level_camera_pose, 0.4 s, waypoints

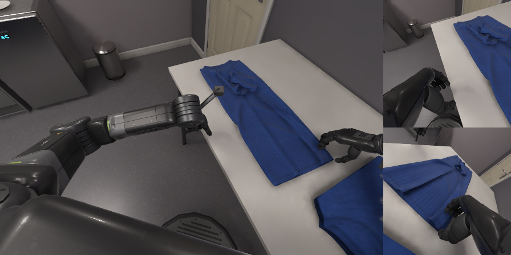R 485 559 280, 0 100 0, -54 0 84, 46, tips 15 17 124, 21 77 125, 4 78 125, -13 78 122, -28 80 109. L 49 539 371, 47 88 -8, 42 -30 -86, 40, tips 15 -19 125, 21 -74 125, 4 -74 126, -12 -75 122, -28 -77 109. Base. Head 15 54. Camera 1426, 0 82 57, 100 0 0
R621640320500600500446500584046t500500500i500500500m500500500r500500500l500500500 L512635343547588492542470414040t500500500i500500500m500500500r500500500l500500500 B500500500 E500500

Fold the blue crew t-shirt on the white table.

Rt500501500i500499500m500499500r500499500 L548633323525595484512480403040
